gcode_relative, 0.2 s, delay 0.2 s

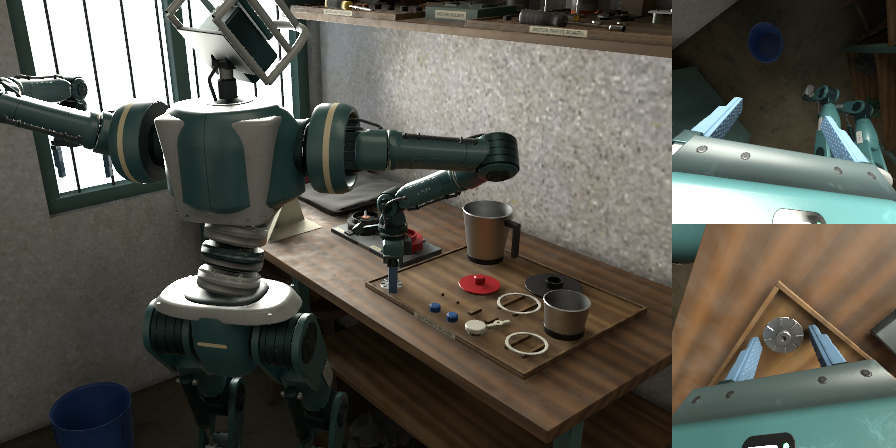R 254 -295 22, 0 0 -100, 99 17 0, 66. L 195 476 285, -1 0 -100, 17 -99 0, 110. Base. Camera -1211 -536 779, 90 23 -38, 24 -97 -3

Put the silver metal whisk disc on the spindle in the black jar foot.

T1 G91 G1 X0.0 Y0.0 Z0.0 A0.0 B0.0 C0.0 S42.5
